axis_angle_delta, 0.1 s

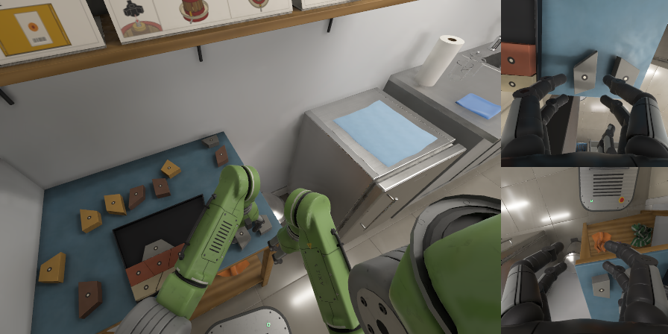R 273 -190 65, 0 0 -100, 0 100 0, 60, tips 18 -38 146, 18 38 147, -18 38 147, -18 -38 147. L 372 -71 70, 0 1 -100, 23 -97 -1, 53, tips 19 35 147, 18 -34 146, -18 -34 147, -18 35 147. Base. Camera 103 -21 726, 59 -17 -79, -28 -96 0

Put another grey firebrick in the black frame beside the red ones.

right position: 0.0 0.0 0.0; rotation: -0.99 -0.14 0.05 0.1; gripper: 6.0; thumb: 0.0 0.0 0.0; index: 0.0 -0.1 0.0; middle: 0.0 -0.1 0.0; ring: 0.0 0.1 0.0
left position: 0.1 0.0 -0.4; rotation: -0.85 0.04 0.53 0.1; gripper: 5.3; thumb: 0.0 0.0 0.0; index: 0.0 0.0 0.0; ring: 0.0 0.0 0.0
base: 0.0 0.0 0.0
